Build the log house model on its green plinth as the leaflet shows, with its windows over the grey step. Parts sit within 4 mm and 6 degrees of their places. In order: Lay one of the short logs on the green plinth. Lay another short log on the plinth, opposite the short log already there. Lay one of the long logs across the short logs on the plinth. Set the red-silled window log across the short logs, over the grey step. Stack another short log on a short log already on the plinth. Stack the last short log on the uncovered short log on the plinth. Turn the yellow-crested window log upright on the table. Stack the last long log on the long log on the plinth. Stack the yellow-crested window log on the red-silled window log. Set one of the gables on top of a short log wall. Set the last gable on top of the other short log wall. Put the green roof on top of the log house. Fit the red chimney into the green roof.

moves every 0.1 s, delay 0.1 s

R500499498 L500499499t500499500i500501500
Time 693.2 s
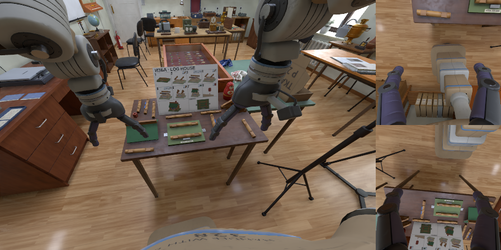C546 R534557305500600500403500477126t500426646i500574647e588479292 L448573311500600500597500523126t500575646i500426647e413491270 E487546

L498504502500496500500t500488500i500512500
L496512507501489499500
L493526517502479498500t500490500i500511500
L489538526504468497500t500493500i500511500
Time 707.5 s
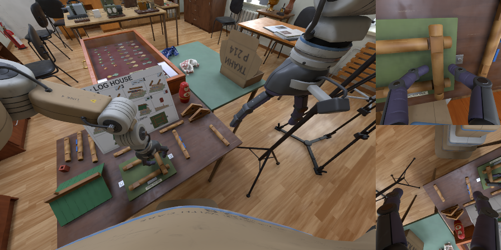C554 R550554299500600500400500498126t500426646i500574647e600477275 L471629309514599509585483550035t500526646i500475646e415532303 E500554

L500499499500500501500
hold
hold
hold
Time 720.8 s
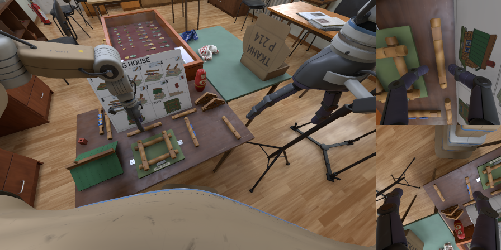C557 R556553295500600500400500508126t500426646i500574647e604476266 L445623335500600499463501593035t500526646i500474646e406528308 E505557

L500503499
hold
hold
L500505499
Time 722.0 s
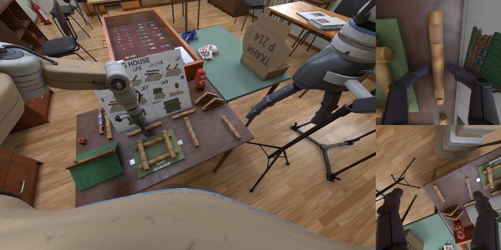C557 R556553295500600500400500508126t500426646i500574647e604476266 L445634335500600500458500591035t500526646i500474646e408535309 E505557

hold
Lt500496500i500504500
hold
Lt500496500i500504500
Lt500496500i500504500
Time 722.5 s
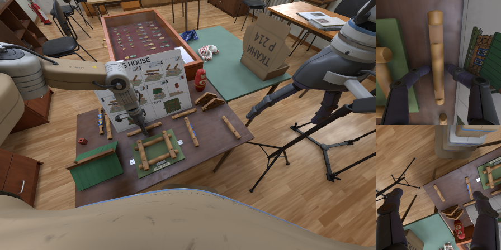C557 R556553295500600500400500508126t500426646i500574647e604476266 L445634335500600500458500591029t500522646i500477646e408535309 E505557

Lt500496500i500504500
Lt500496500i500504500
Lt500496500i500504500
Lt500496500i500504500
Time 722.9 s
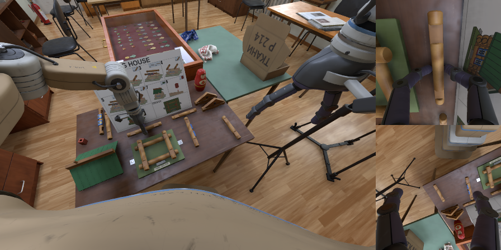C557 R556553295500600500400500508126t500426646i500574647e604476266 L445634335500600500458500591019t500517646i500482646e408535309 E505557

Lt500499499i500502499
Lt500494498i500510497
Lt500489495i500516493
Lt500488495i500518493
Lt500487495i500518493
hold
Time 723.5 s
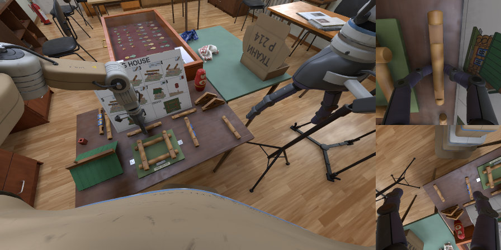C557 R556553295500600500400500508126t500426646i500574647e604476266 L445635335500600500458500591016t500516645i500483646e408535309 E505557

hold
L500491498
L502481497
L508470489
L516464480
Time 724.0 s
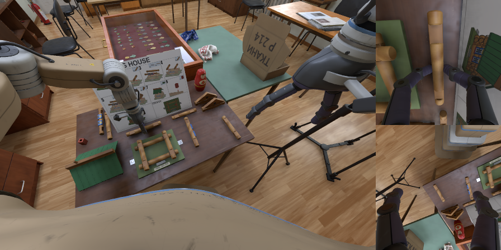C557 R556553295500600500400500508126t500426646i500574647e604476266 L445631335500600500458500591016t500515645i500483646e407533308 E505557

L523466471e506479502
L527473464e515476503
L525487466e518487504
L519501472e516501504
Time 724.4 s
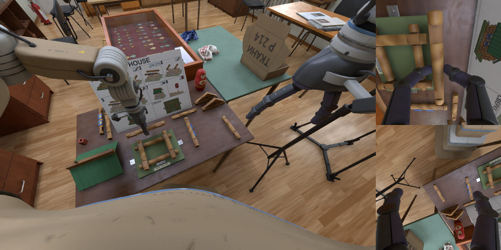C557 R556554295500600500400500508126t500426646i500574647e604476267 L455618324500600501458499591016t500515645i500483646e409524309 E505557

L512507483e512506503
L504508493
L500506497
hold
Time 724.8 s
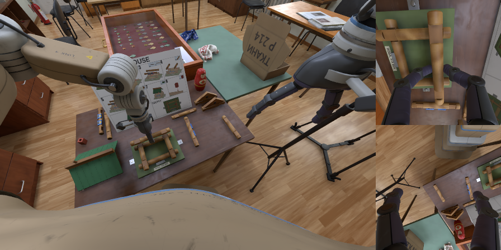C557 R556553295500600500400500508126t500426646i500574647e603475266 L460619316500600500458500591016t500515645i500483646e413524310 E505557

L500499499
hold
L500499499
L500502499
L500506500
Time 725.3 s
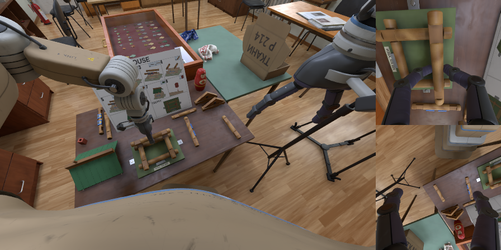C557 R556553295500600500400500508126t500426646i500574647e603475266 L460620316500600500458500591016t500515645i500483646e414525310 E505557

L500507500
L500506499
L500506498
L500505498
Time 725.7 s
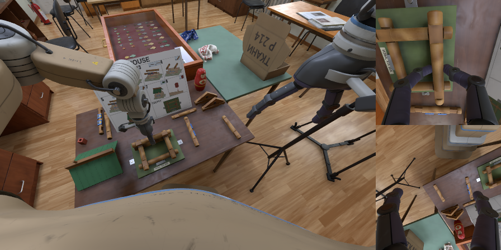C557 R556553295500600500400500508126t500426646i500574647e603475266 L460623317500600500458500591016t500515645i500483646e414527311 E505557

L499503499
L499502500
L500501499
hold
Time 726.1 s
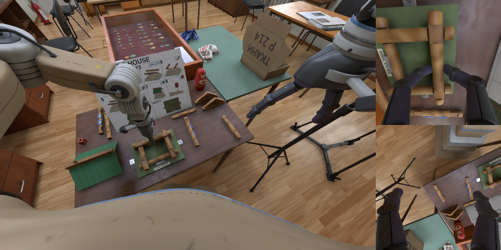C557 R556553295500600500400500508126t500426646i500574647e603475266 L460625317500600500458500591016t500515645i500483646e414529311 E505557

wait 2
Lt500494498i500510497
Lt500501500i500501500
Lt500502500i500498500
Lt500504500i500496500
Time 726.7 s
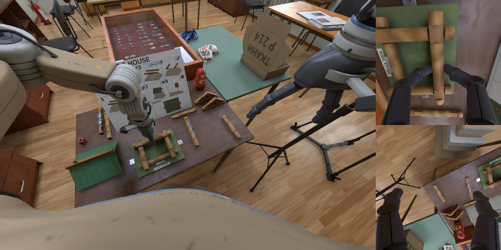C557 R556553295500600500400500508126t500426646i500574647e603475266 L460625316500600500458500591018t500517646i500482646e414529311 E505557

Lt500508500i500492500
Lt500508500
hold
hold
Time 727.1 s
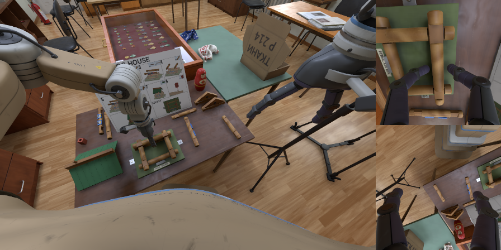C557 R556553295500600500400500508126t500426646i500574647e603475266 L460625316500600500458500591033t500525646i500475646e414529311 E505557

hold
hold
L499491499
L499481499
L496467500500499500500
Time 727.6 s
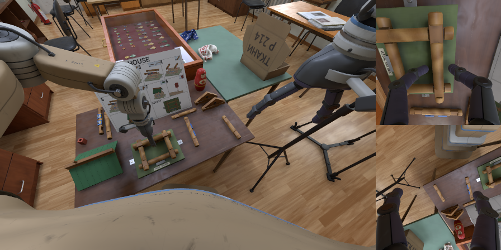C557 R556553295500600500400500508126t500426646i500574647e603475266 L460623316500600500458500591036t500526646i500474646e414528311 E505557

L491454501499497500500e488464494
L484449501499495500500e484457489
L480448501499494500500e480454483
L477449500499493500500e479458479
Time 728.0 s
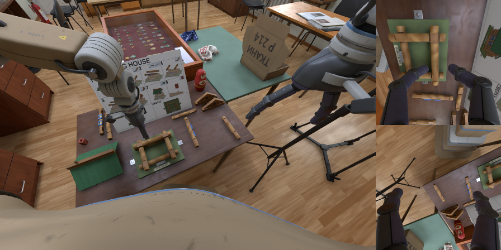C557 R556554295500600500400500508126t500426646i500574647e604476267 L455605317500600500453500588036t500526646i500474646e409515308 E505557

L476449501500493500500e480461476
L475450501500494501500e482464474
L476454501500495501500e486467473
L482464500500496501500e491474478
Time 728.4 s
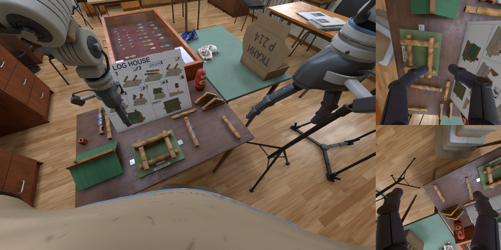C557 R556553295500600500400500508126t500426646i500574647e604476267 L445583318501600500445500583036t500526646i500474646e399497297 E505557

L488475500500497501500e496484486
L494487499e499493494
L499495499499499500500e501498499
hold
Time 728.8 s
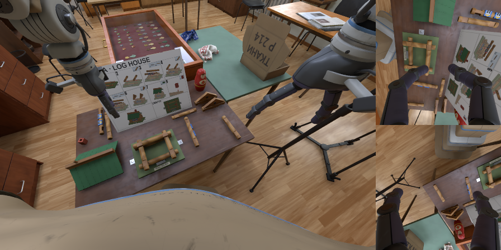C557 R556553296500600500400500508126t500426646i500574647e604476267 L440575318500600500442500581036t500526646i500474646e396490290 E505557

hold
B500500501
B498501508
B495503520
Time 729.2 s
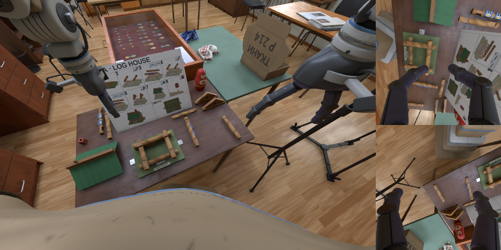C557 R556553295500600500400500508126t500426646i500574647e604476266 L440575318500600500442500581036t500526646i500474646e396489290 E505557

L499499498 B492505535
B488507548
B485509559
B483510566
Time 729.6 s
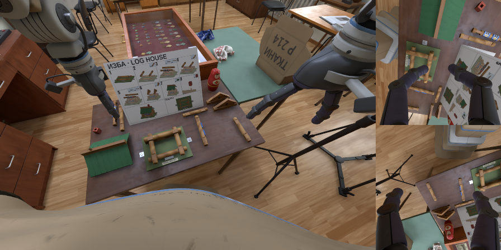C557 R556553295500600500400500508126t500426646i500574647e605475264 L440575318500600500441500581036t500526646i500474646e398489292 E505557

B483510571
B482510574
B482510572
B484509565
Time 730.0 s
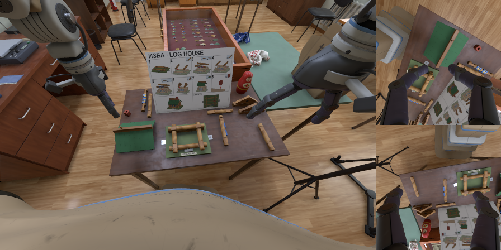C557 R556553295500600500400500508126t500426646i500574647e605475265 L440575318500600500442501581036t500526646i500474646e398489293 E505557

B486508557
B488507546
B491505533
B495503520
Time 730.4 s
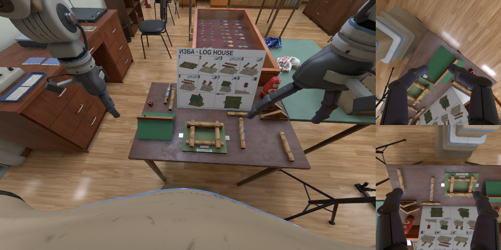C557 R556553296500600500400500508126t500426646i500574647e605476266 L440575318500600500442501581036t500526646i500474646e398489292 E505557

hold
hold
hold
hold
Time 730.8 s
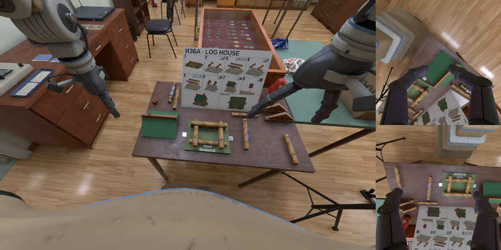C557 R556553296500600500400500508126t500426646i500574647e604476267 L440575318500600500442501581036t500526646i500474646e396489290 E505557

hold
hold
hold
hold
R502504502500494500500t500510500i500490500
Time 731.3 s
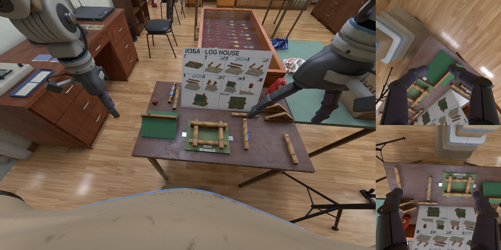C557 R556553296500600500400500508126t500426646i500574647e604476267 L440575318500600500442500581036t500526646i500474646e396489290 E505557

R503510506500485500500t500512500i500488500
R505518511500474501500t500511500i500489500
R507526516500466501500t500508499i500490499
R509530520500460501500t500506500i500489500
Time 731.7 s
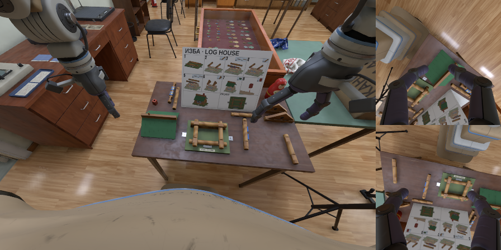C557 R557558299500600499401500486108t500437646i500562647e604478270 L440575318500600500442500581036t500526646i500474646e396489290 E505557

R510531520500458501500t500505500i500489500e498514516
R509532520500457501500t500506500i500488500e497513516
R509532520501456501500t500507500i500489500e496515517
R510532520501457501500t500508500i500489500e496516517
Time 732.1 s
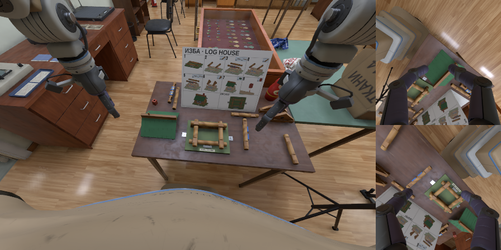C557 R561572308499600497427497431087t500445646i500549647e603484277 L440575318500600500442500581036t500526646i500474646e396489289 E505557

R511533520502457501500t500508500i500495500e496518517
R510533520502456501500t500508500i500495500e498524519
R510533520502456501500t500508500e499529519
R510533520502456500500t500503500i500499500e499531518
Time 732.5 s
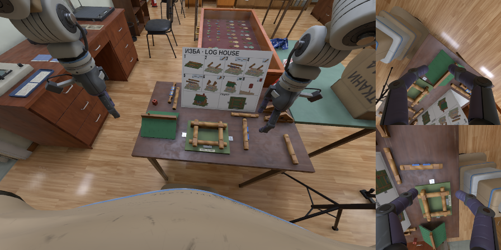C557 R565587317499600497484497401067t500455646i500539647e602493284 L440575318500600500442500581036t500526646i500474646e396489289 E505557

R510533520502456500500t500505499i500487498e498529516
R510531519502458500500t500504500i500499500e497530515
R510532518502457500500t500509499i500489498e498532513
R509533518502456501500t500501500i500505500e495530512
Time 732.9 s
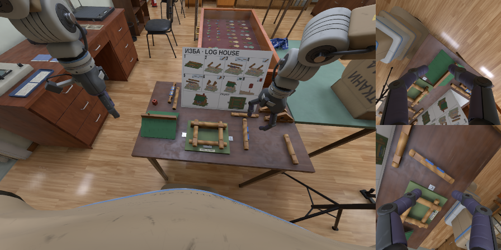C557 R569601326500600498546498411053t500462646i500532646e602505291 L440575318500600500442500581036t500526646i500474646e396489289 E505557

R509533517502457501500e495528510
R507531514502459500500i500507501e495530509
R506530510502462500500e495528507
R504527506501473500500e495524506
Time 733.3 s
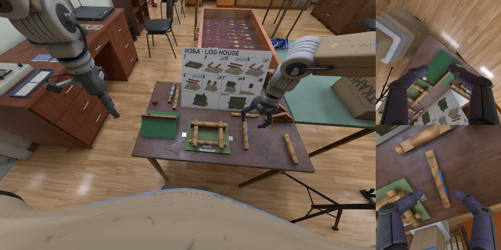C557 R573616334500600499590500457056t500463646i500536646e600518295 L440575318500600500442500581036t500526646i500474646e396489289 E505557

R502520502501486500500e497521503
R500511500501494500500
hold
hold
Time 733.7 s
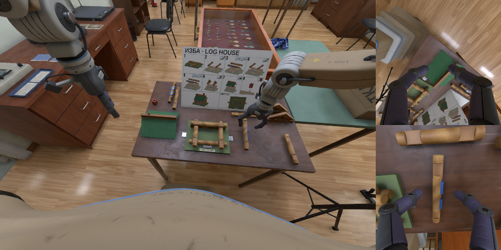C557 R574625336500600500598500483057t500463646i500537647e599525296 L440574318500600500442500581036t500526646i500474646e396489289 E505557

hold
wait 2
R500498498
R500497497
hold
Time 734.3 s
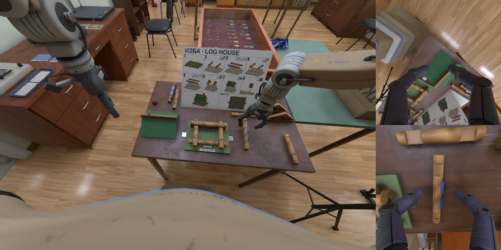C557 R574625335500600500598500483057t500463646i500537647e599525296 L440574318500600500442500581036t500526646i500474646e396489289 E505557

hold
hold
R500506499t500505500i500495500
R500513499
R500515499t500505500i500495500
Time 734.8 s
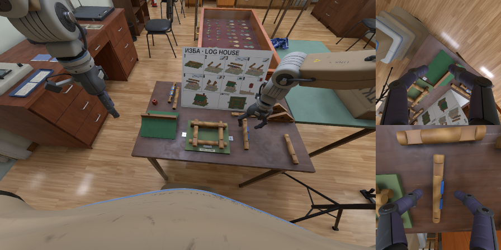C557 R574626335500600500598500483055t500464646i500536647e599526296 L440574318500600500442500581036t500526646i500474646e396489289 E505557

R500514499t500505500i500495500
R500511499t500505500i500495500
R500507499t500505500i500495500
R500503498t500505500i500495500
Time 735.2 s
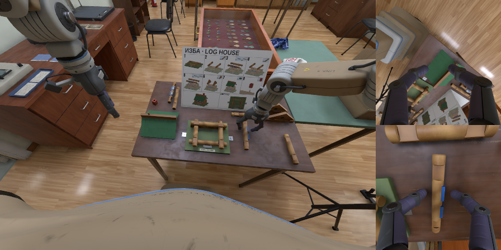C557 R574632335500600500598500483042t500471646i500530647e597530297 L440574318500600500442500581036t500526646i500474646e396489289 E505557

Rt500504500i500495500
Rt500504500i500495500
Rt500504500i500495500
Rt500504500i500495500
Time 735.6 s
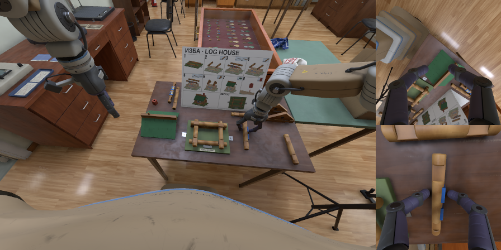C557 R574634335500600500598500483031t500477646i500524647e597531297 L440574318500600500442500581036t500526646i500474646e396489289 E505557

Rt500504500i500495500
Rt500504500i500495500
Rt500504500i500495500
R500497499t500504499i500493498
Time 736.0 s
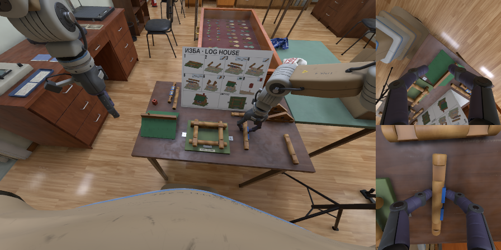C557 R574634335500600500598500483021t500481646i500519647e597531297 L440574318500600500442500581036t500526646i500474646e396489289 E505557

R500491499500501500500t500511496i500483493
R498483498500503500500t500517492i500473487
R489472493499515501500t500518491i500472486
R478465488497528501500t500519491i500472486
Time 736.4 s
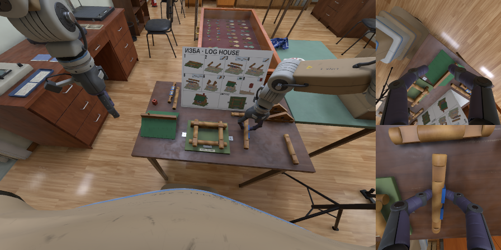C557 R573629335500600500597500478017t500483645i500517646e598529297 L440574318500600500442500581036t500526646i500474646e396489289 E505557

R465466482497537501500
R454472477497542501500t500518492
R447480475498544500500e479493508
R444486474498544499500e469492510
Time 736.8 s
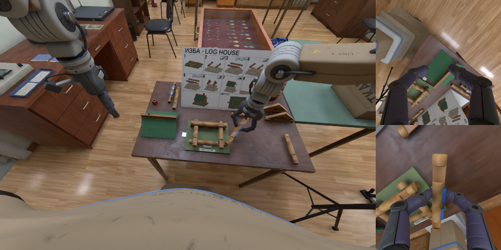C557 R556616327497600497570500429017t500483645i500517646e597524297 L440574318500600500442500581036t500526646i500474646e396489289 E505557

R445492474499544499500e463494509
R450498476500544498500e461497508
R462505482501538498500e466501506
R476512487501529499500e475509503
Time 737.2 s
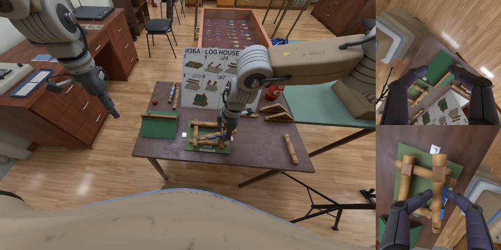C557 R534614317499600499514499401017t500483645i500517646e582521301 L440575318500600500442500581036t500526646i500474646e396489289 E505557

R489513493501517499500
R497510497500507500500
R500505499
hold
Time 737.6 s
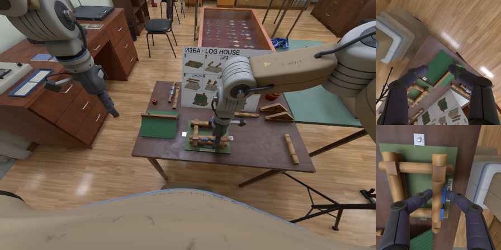C557 R529619314500600500493500400017t500483645i500517646e575524302 L440574318500600500442500581036t500526646i500474646e396489289 E505557

hold
hold
R501499499501500502500
R501500499501500504500
R501500498501500504500
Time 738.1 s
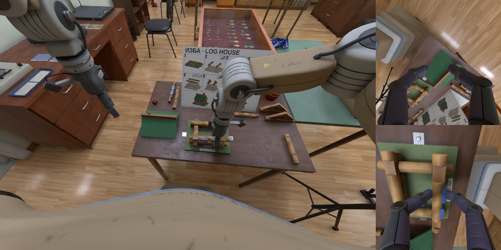C557 R529619315499600500493500400017t500483645i500517646e576525302 L440574318500600500442500581036t500526646i500474646e396489289 E505557

R502501499501500504500
R501503499
R501505499
R501506499
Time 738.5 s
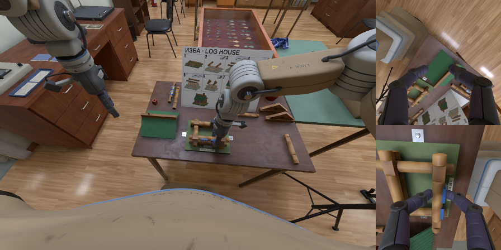C557 R529620315494600501493501400017t500483645i500517646e580526301 L440574318500600500442500581036t500526646i500474646e396489289 E505557

R500506499
R500505499
R501505498
R501504498
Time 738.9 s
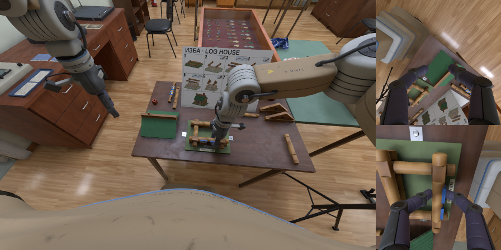C557 R529623315494600501493501400017t500483645i500517646e579528301 L440574318500600500442500581036t500526646i500474646e396489289 E505557

R501502499
R501501499
hold
hold
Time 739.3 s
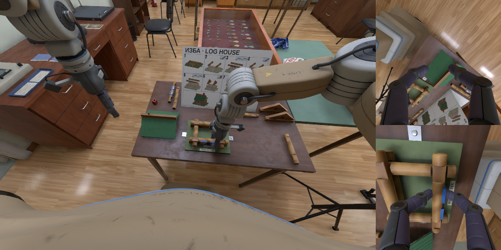C557 R529625315494600501493501400017t500483645i500517646e579530301 L440574318500600500442500581036t500526646i500474646e396489289 E505557

Rt500514495i500478491
Rt500505499i500492498
Rt500499500i500501500
R501499499t500497500i500503500
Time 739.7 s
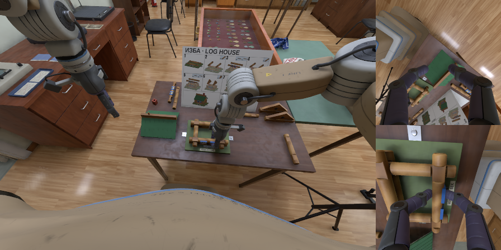C557 R529625315494600501493501400018t500482646i500517646e579530302 L440574318500600500442500581036t500526646i500474646e396489289 E505557

Rt500496500i500505500
Rt500491500i500509500
Rt500493500i500507500
Rt500496500
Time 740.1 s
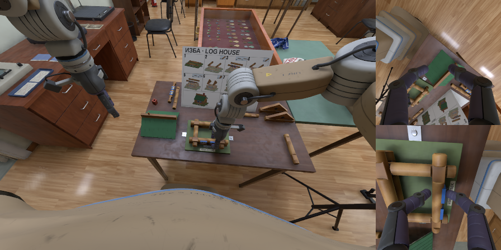C557 R529625315494600501493501400029t500477646i500523647e579530301 L440574318500600500442500581036t500526646i500474646e396489289 E505557

hold
hold
R501490499t500494500i500506500
R504481499499502500500t500491500i500509500
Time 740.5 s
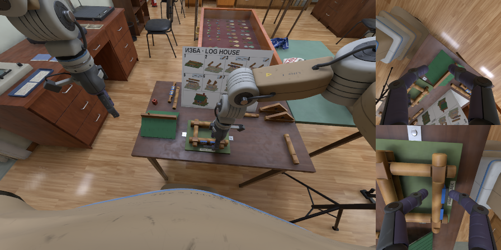C557 R529625314494600501493501400038t500473646i500527647e579530301 L440574318500600500442500581036t500526646i500474646e396489289 E505557

R517474499498512500500
R534470498498522500500
R549478497498527500500
R560488497497529500500
